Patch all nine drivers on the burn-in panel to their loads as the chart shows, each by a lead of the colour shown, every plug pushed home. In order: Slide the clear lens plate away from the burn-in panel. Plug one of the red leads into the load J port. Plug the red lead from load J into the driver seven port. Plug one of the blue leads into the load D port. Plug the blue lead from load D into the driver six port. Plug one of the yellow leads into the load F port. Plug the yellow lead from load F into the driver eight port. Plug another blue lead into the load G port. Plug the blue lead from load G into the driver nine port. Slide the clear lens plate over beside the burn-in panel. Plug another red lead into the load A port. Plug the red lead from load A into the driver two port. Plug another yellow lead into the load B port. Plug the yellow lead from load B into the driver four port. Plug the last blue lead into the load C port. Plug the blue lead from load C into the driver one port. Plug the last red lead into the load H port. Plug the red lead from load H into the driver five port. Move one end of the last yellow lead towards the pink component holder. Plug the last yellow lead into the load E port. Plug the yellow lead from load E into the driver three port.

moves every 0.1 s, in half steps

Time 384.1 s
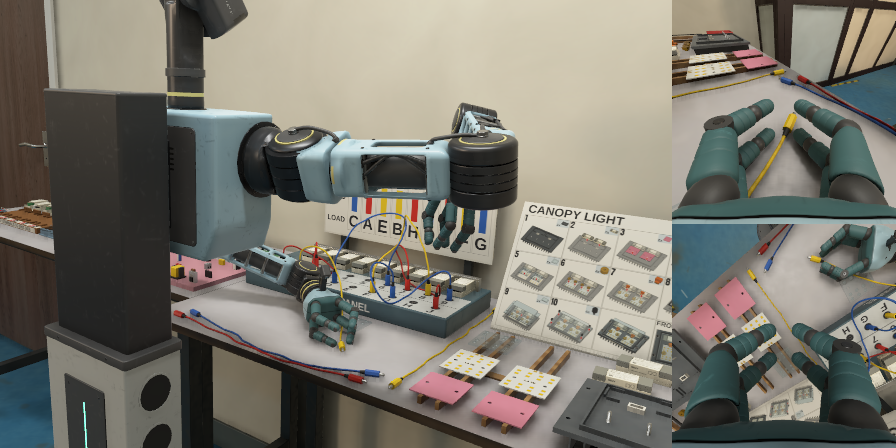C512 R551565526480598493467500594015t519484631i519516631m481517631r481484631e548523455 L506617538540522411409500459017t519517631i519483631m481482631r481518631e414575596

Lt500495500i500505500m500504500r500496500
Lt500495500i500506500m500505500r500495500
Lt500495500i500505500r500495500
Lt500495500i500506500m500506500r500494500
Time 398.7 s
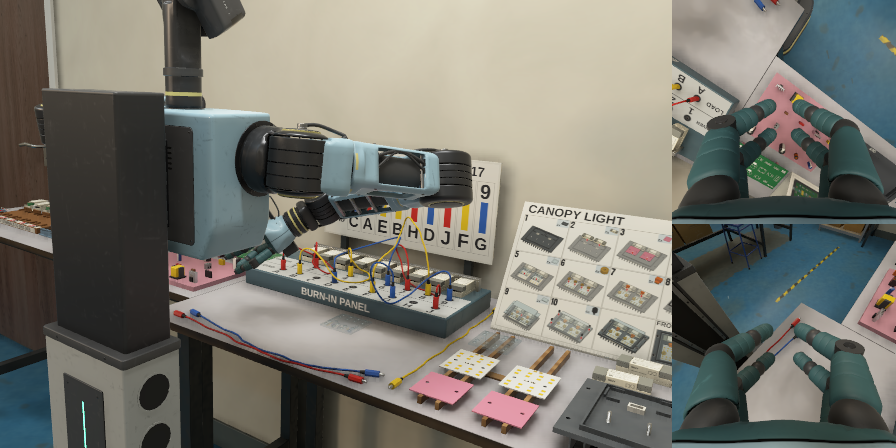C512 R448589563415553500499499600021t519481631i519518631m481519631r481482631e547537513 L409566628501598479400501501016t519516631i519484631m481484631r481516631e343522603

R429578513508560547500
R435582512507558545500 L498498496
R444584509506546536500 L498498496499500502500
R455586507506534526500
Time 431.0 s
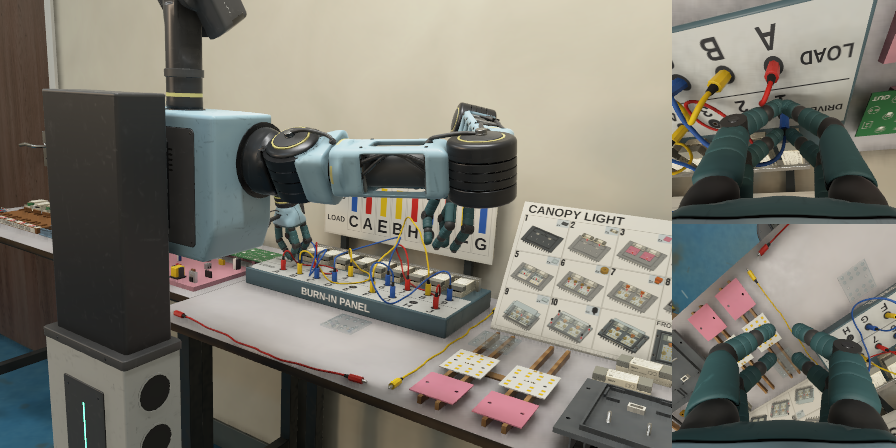C512 R550565526480598493467500594016t519484631i519516631m481517631r481484631e548522455 L476604639516598515430501572000t519503630i519494632m481493631r481508632e394530622

hold
L497508500r500464474
L497500500
hold
L498500499
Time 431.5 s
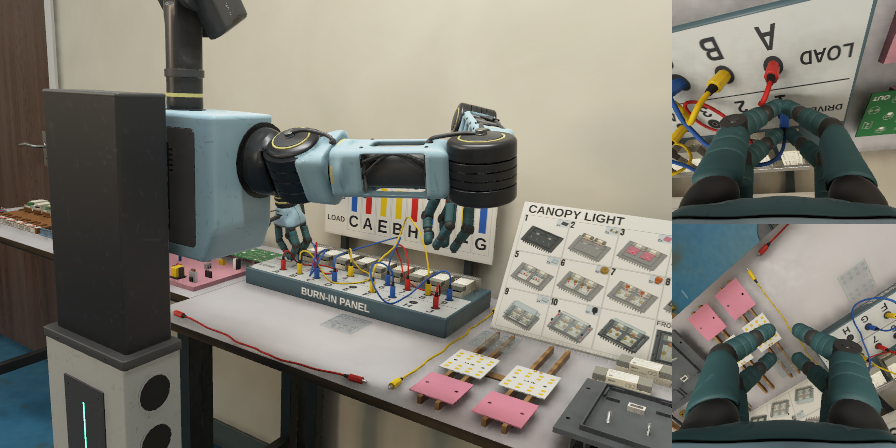C512 R550565526480598493467500594016t519484631i519516631m481517631r481484631e548522455 L476604639516598515430501572000t519503630i519494632m481493631r481508632e394530622

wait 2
Li500536473m500534475r500465474
Lt500485490i500527481m500526483r500473482
Lt500500497i500507494m500507495r500491494
Lt500511500i500492499m500493500r500506499
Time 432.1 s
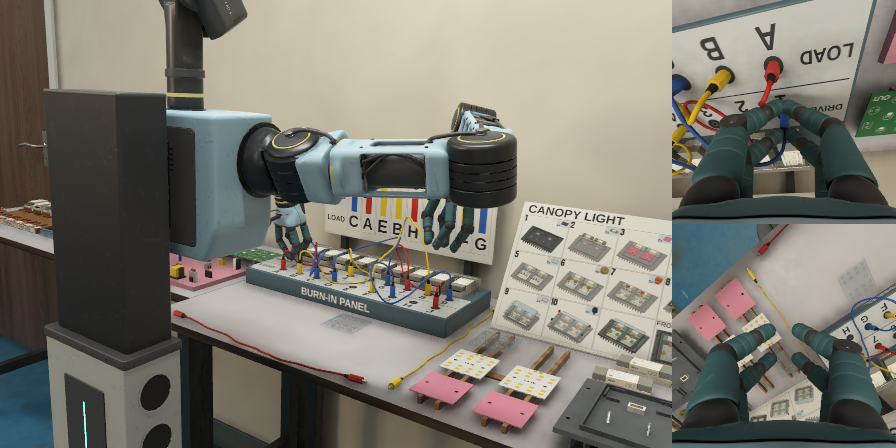C512 R550565526480598493467500594016t519484631i519516631m481517631r481484631e548522455 L476604639516598514430501572000t519505630i519494631m481492631r481509631e394530622

Lt500511501i500489500m500491500r500507500
Li500488501m500491501r500507500
Li500490501m500494501
Lm500498500r500501500
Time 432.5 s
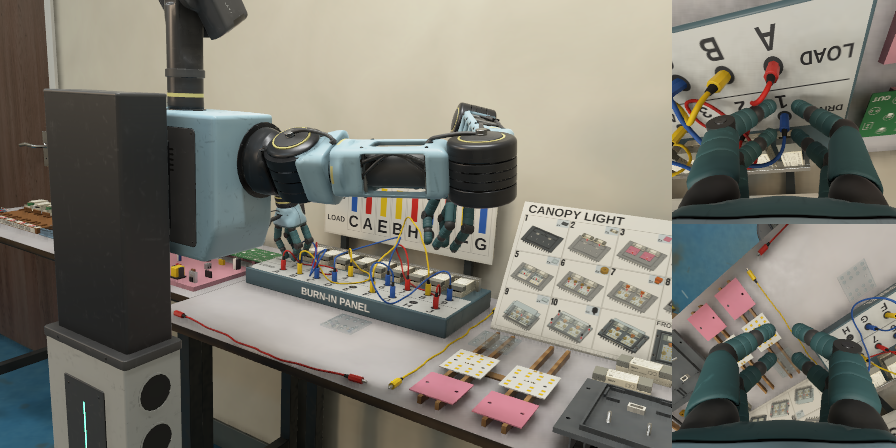C512 R550565526480598493467500594016t519484631i519516631m481517631r481484631e548522455 L476604639515598514431501572015t519515631i519483631m481484631r481516631e394530622

L497494498t500501500
L497470500
L497438500
L498398499i500500501
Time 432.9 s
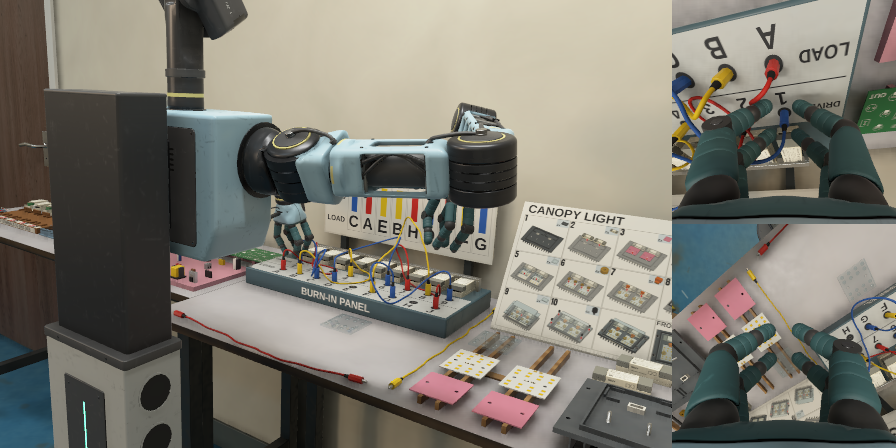C512 R550565526480598493467500594016t519484631i519516631m481517631r481484631e548522455 L476600639516598514431501572019t519516631i519480631m481484631r481516631e393529622

L498372499i500502500e488446499
L497370498i500503500e494444498
L497386498i500503499
L498424499i500503500
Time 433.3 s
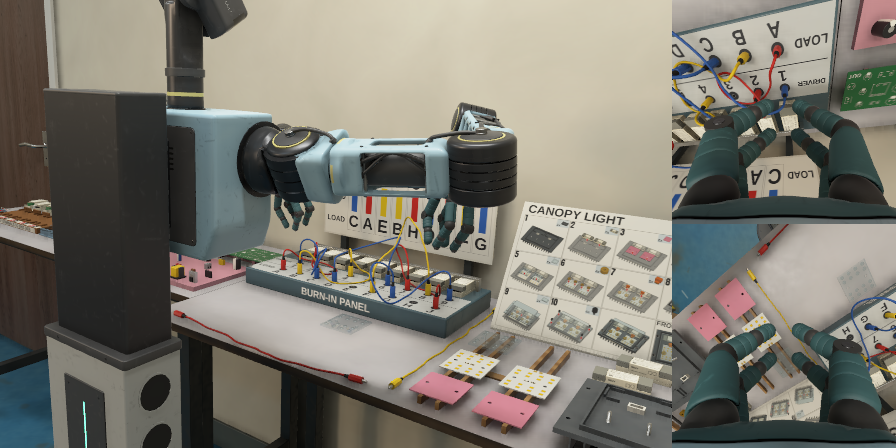C512 R550565526480598493467500594016t519484631i519516631m481517631r481484631e548522455 L476583639516598514431501572018t519516631i519482631m481484631r481516631e391521621

Li500502500
hold
L497494500
hold
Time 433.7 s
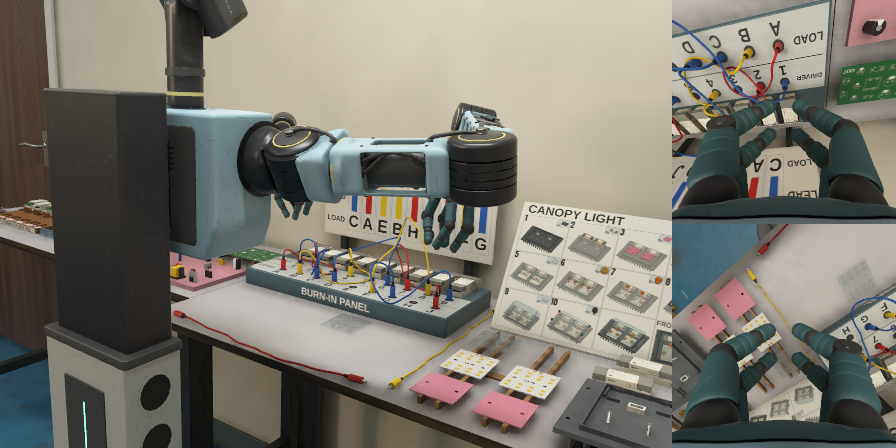C512 R550565526480598493467500594016t519484631i519516631m481517631r481484631e548522455 L476576639515598514431501572016t519516631i519484631m481483631r481516631e392519621

hold
B500496500
B500486500
B500472500
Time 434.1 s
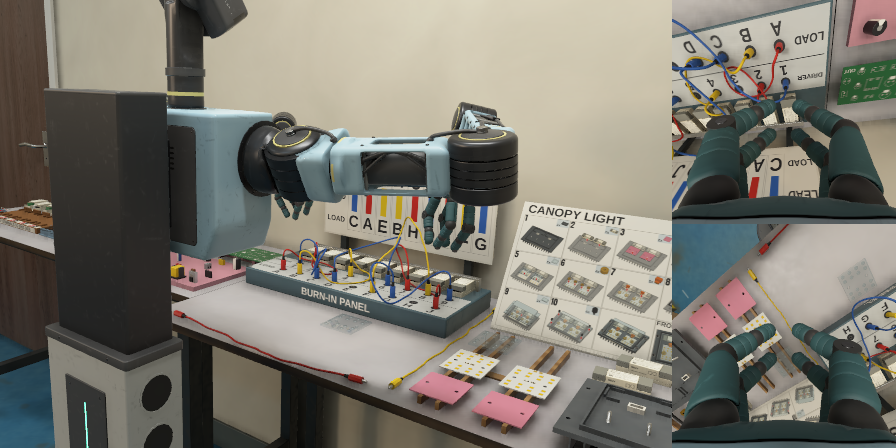C512 R551565525480598493467500594016t519484631i519516631m481517631r481484631e550522454 L477576638516598514431501572016t519516631i519484631m481483631r481516631e393519620

B500459499
B499450499
B499446499
B500447499
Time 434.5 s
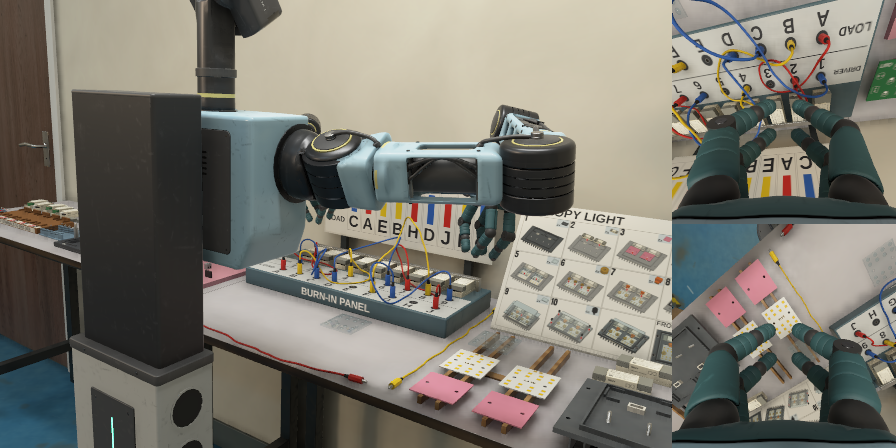C512 R568565513480598493468500595016t519484631i519516631m481517631r481484631e565522442 L494576626515598514431500572016t519516631i519484631m481483631r481516631e409519609

B500455499
B500466499
B500481499
hold
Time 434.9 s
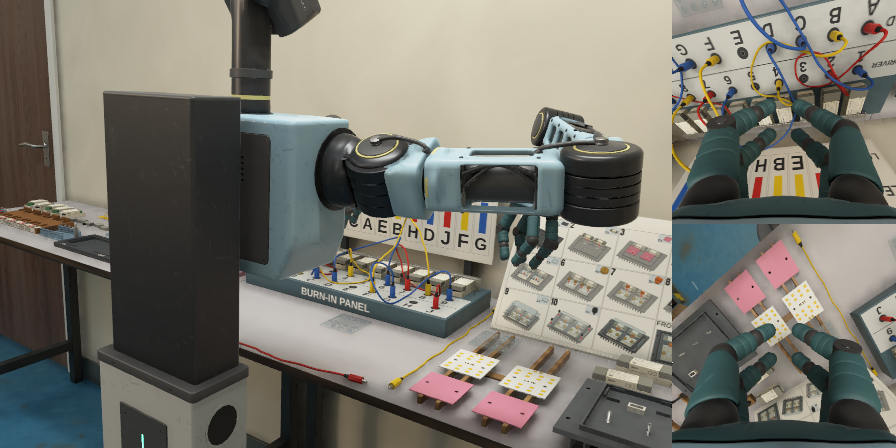C512 R581566504480598493468500595016t519484631i519516631m481517631r481484631e577522433 L507576617515598514431500572016t519516631i519484631m481483631r481516631e421519600

hold
hold
hold
hold
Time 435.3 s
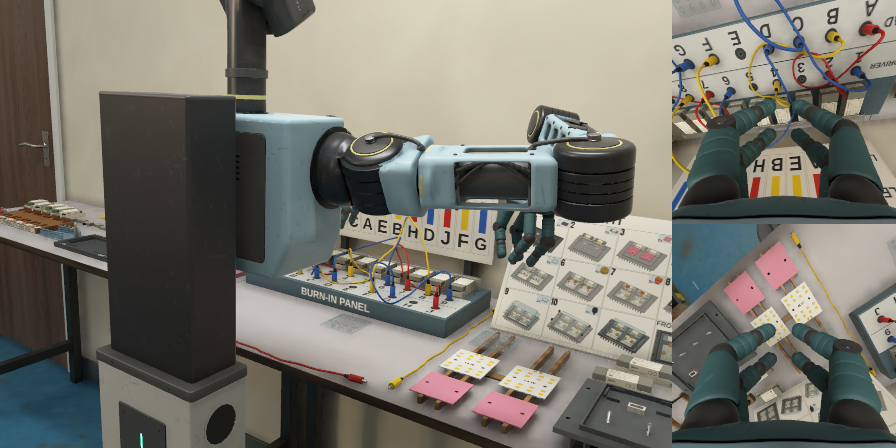C512 R579565504480598493468500595016t519484631i519516631m481517631r481484631e577522433 L506576618516598514431501572016t519516631i519484631m481483631r481516631e421519600

hold
hold
hold
L494500481492494501500
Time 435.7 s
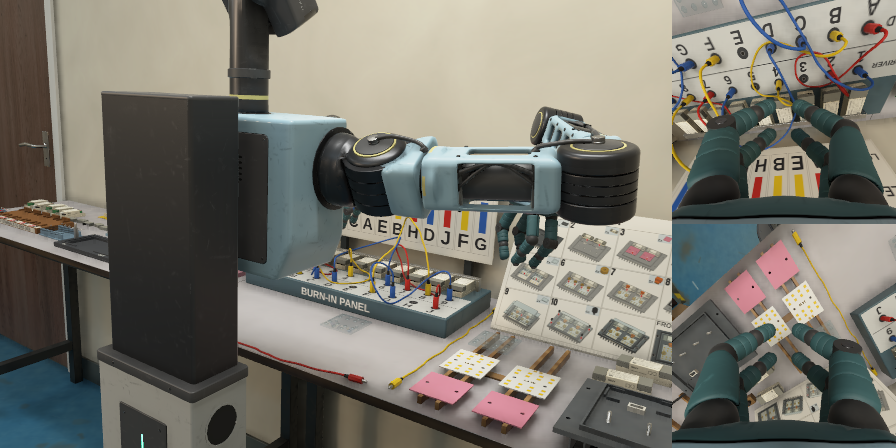C512 R580565504480598493468500595016t519484631i519516631m481517631r481484631e577522433 L506576617515598514431501572016t519516631i519484631m481483631r481516631e422519600

L495502456481488506500
L492504420466478510500
L490506391452470515500
L486508369443464518500
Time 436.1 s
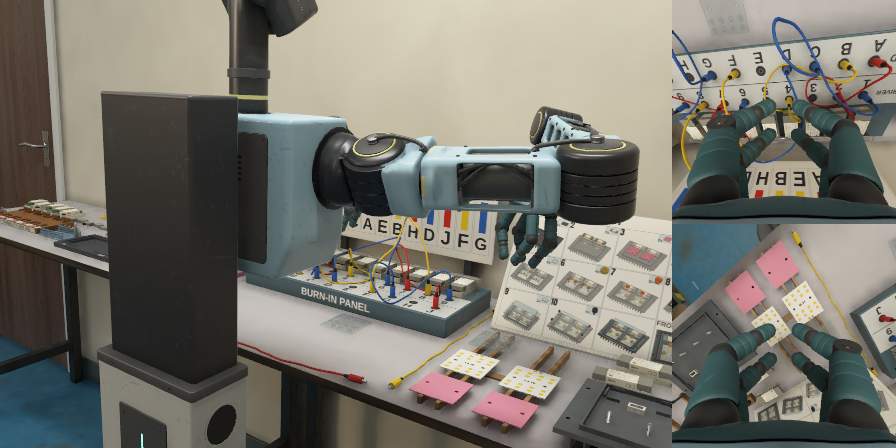C512 R580565504480598493468500595016t519484631i519516631m481517631r481484631e577522433 L506576610512599504426506567016t519516631i519484631m481483631r481516631e423520600

L486510359436460520500e514520501
L486510356433460521500e514524501
L486512356431458519500e502530501
L486512356431458519500
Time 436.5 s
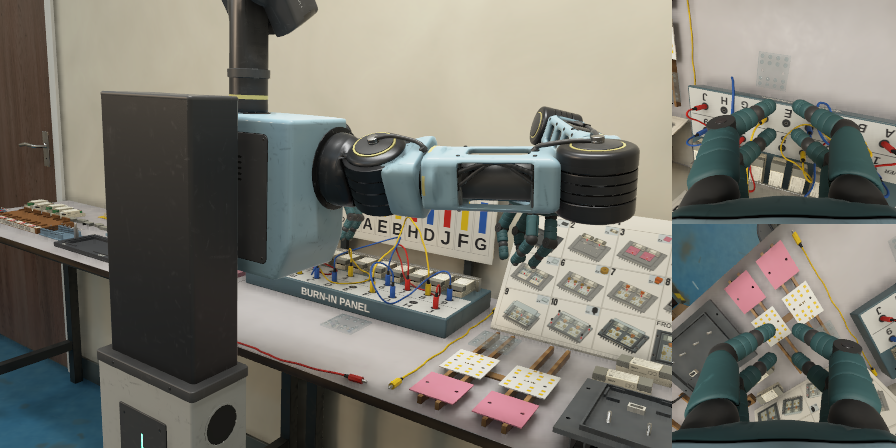C512 R580565504480598493468500595016t519484631i519516631m481517631r481484631e577522433 L504578584504595469411517542016t519516631i519484631m481483631r481516631e425523600

L485512358431458519500
L485514358431458519500
L482514358431458519500
L481516360431458519500e471558496
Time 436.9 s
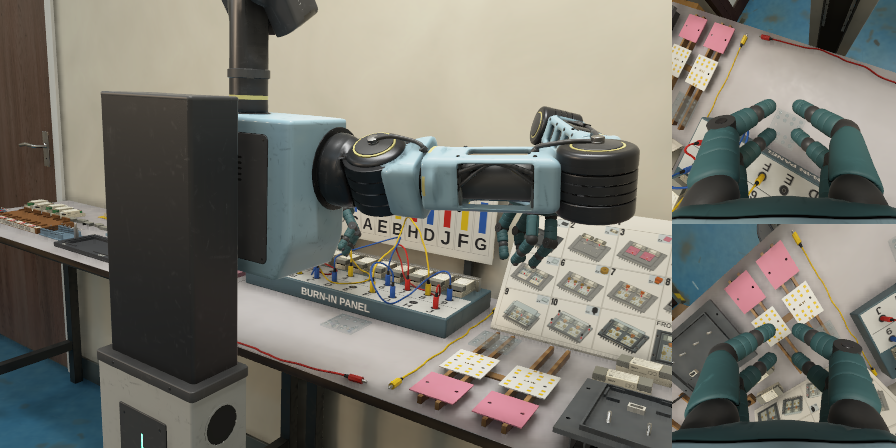C512 R580565504480598493468500595016t519484631i519516631m481517631r481484631e577522433 L502580564505581442403518517016t519516631i519484631m481483631r481516631e422531600

L482518361431458519500e466562493
L483520364433458518500e461566489
L484526365435454515500e455570484
L488538373443448508500e446574478
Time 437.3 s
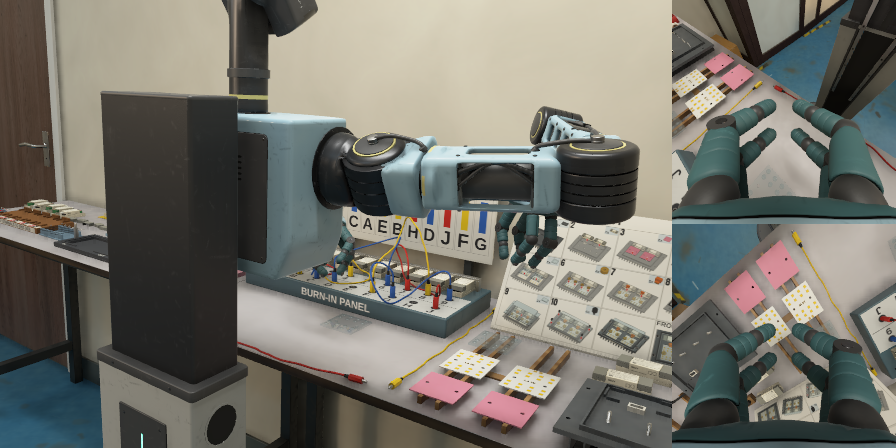C512 R580565504480598493468500595016t519484631i519516631m481517631r481484631e577522433 L500583539516553417401507486016t519516631i519484631m481483631r481516631e417540599

L494552379451442499500e441576472
L501564387459434492500
L504572392467430488500
L508578397471428486500
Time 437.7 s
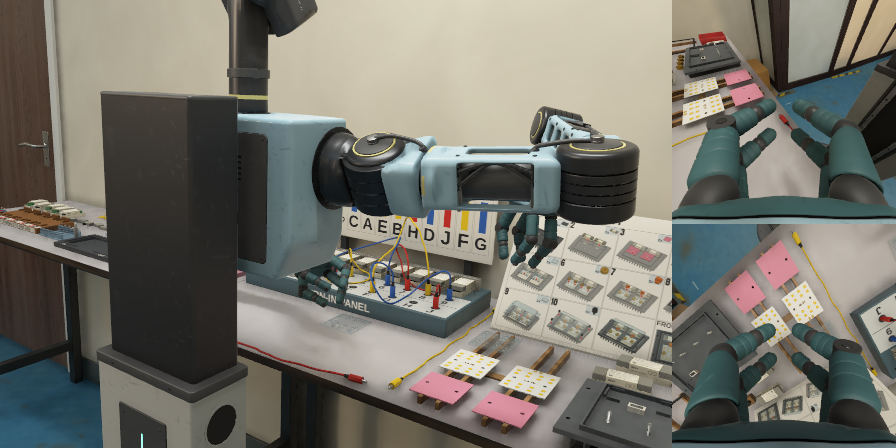C512 R580565504480598493468500595016t519484631i519516631m481517631r481484631e577522433 L501592520544532416411502454016t519516631i519484631m481483631r481516631e408553594

L509580403478432486500
L510582418486444492500
L513582435494460498500
L513570458
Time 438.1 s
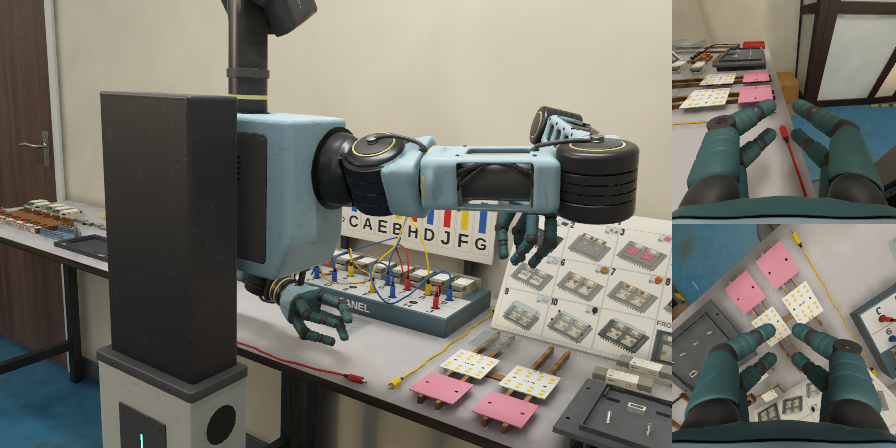C512 R580565504480598493468500595016t519484631i519516631m481517631r481484631e577522433 L503604507570521431430500429016t519516631i519484631m481483631r481516631e403570583

L512556474503488502500
L507536487
L502518494
hold
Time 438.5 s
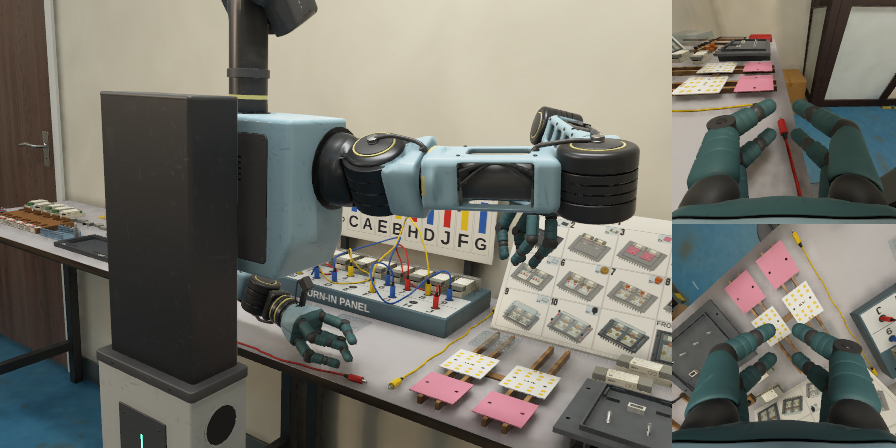C512 R580565504480598493468500595016t519484631i519516631m481517631r481484631e577522433 L505611504573522435433500425016t519516631i519484631m481483631r481516631e404575578

hold
hold
hold
L501508496
L506516492
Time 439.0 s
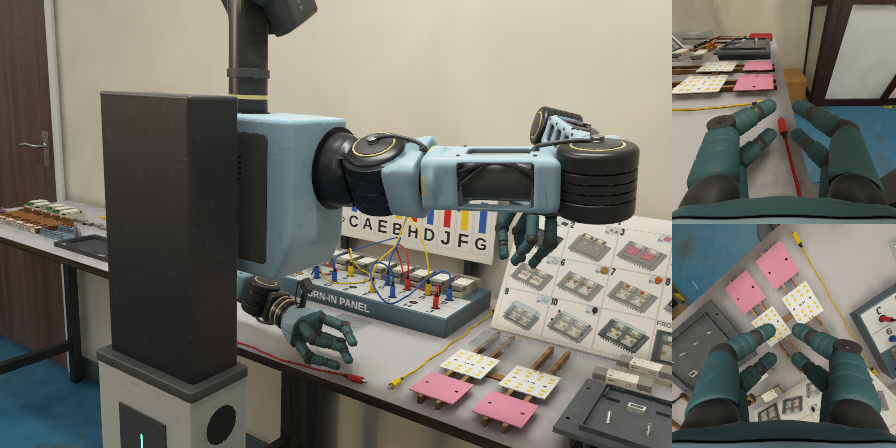C512 R580565504480598493468500595016t519484631i519516631m481517631r481484631e577522433 L506612504573523435434500425016t519516631i519484631m481483631r481516631e404575578

L508526489
L509530487
L507530490
L502524494t500495500i500505500m500504500r500496500
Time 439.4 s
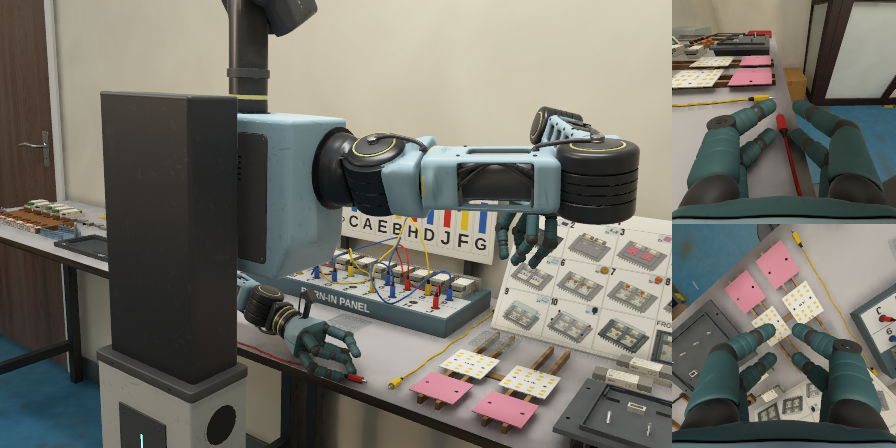C512 R580565504480598493468500595016t519484631i519516631m481517631r481484631e577522433 L507617502573522435433500425015t519516631i519484631m481484631r481516631e405579574

hold
L497508500t500495500i500505500m500504500r500496500
Lt500495500i500505500m500505500r500495500
Lt500495500i500505500m500506500r500495500
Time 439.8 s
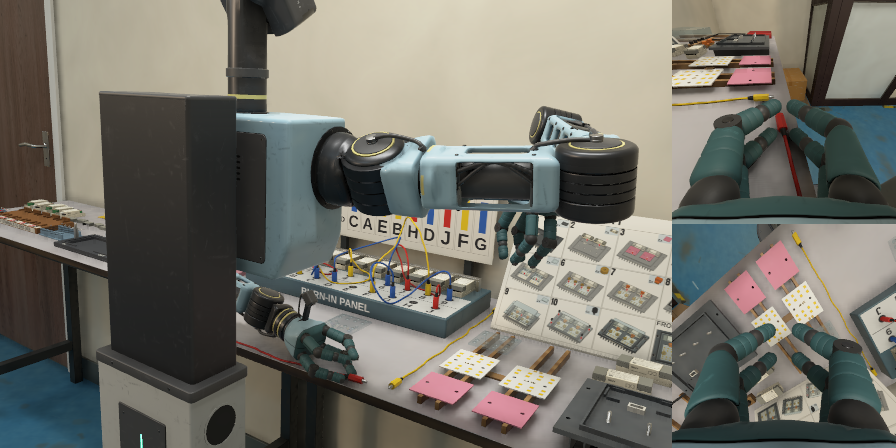C512 R580565504480598493468500595016t519484631i519516631m481517631r481484631e577522433 L507617502573522435433500425004t519510631i519490631m481484632r481514632e404579573

Lt500495500i500505500m500506499r500494499
Lt500496500i500505500m500508499r500493499
Lm500508499r500492499
Lm500508499
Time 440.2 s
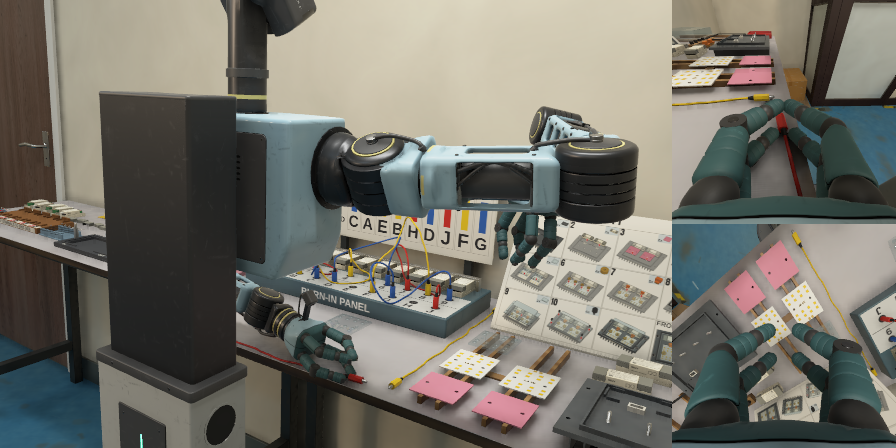C512 R580565504480598493468500595016t519484631i519516631m481517631r481484631e577522433 L507617502573522435433500425000t519506632i519493632m481487633r481513633e404579573

L501502498i500503499m500509499r500491499
L503490500500502503500t500497499i500505498m500506498r500494498
L508468506505506504500t500495498i500508497m500509496r500491496
L514444515508512506500t500494498i500509496
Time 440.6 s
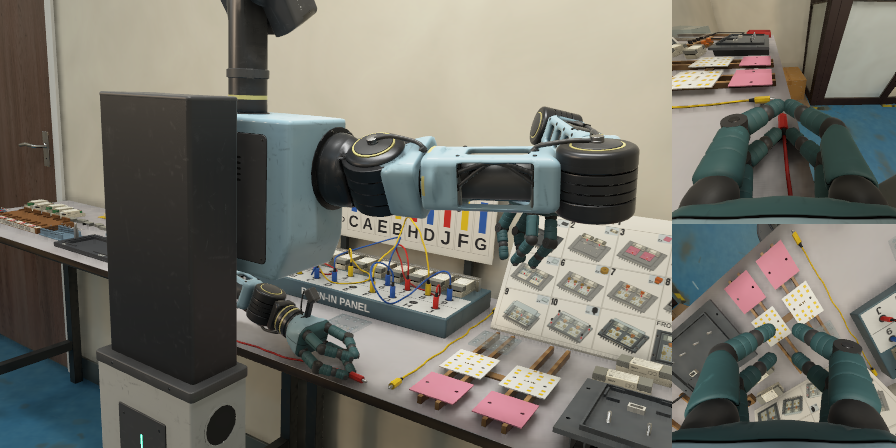C512 R580565504480598493468500595016t519484631i519516631m481517631r481484631e577522433 L508615502572523434432500426000t519506632i519494632m481491632r481509632e407578575

L522424531515522511500t500486493i500521489m500519490r500480490
L528418547523532516500t500478487i500532478m500531480r500469480
L533410564529540521500t500475484i500537472m500536474r500464474
L539400575536548526500
